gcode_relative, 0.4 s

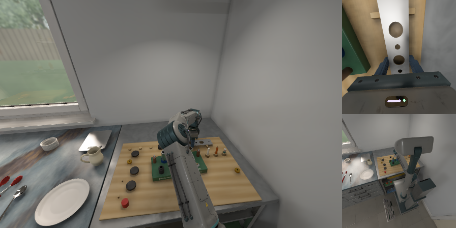R 679 -102 930, 0 0 -100, 100 -4 0, 56. Base. Camera 14 137 1538, 87 -13 -48, -14 -99 0

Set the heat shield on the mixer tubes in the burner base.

G91 G1 X-5.4 Y5.2 Z60.1 A0.0 B0.0 C0.3 S45.5
